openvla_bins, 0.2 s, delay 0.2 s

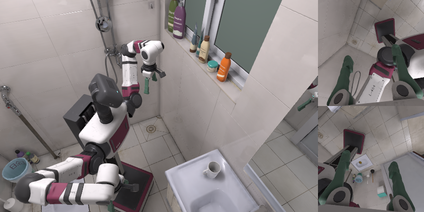R -168 367 778, 0 66 75, -37 70 -62, 100. L -47 -116 1057, 0 66 75, -37 70 -62, 100. Camera 2016, 0 -66 -75

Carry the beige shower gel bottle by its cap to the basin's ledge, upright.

128 136 137 128 128 128 255 128 136 137 128 128 128 255
